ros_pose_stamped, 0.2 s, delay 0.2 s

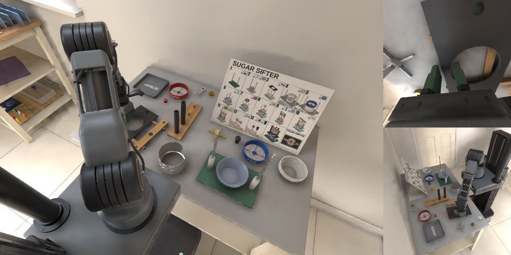R 396 310 24, 0 0 -100, -17 -99 0, 29. Base. Camera -36 -217 741, 57 25 -78, 45 -89 5
pose: {position: {x: 0.3964, y: 0.3104, z: 0.0245}, orientation: {x: -0.996, y: 0.084, z: 0.001, w: 0.000}}
gripper: {position: 0.0289}
base: {forward: 0.0000, left: 0.0000, turn_left: 0.000}

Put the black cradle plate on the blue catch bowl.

pose: {position: {x: 0.3963, y: 0.3107, z: 0.0242}, orientation: {x: -0.996, y: 0.084, z: 0.000, w: 0.000}}
gripper: {position: 0.0000}
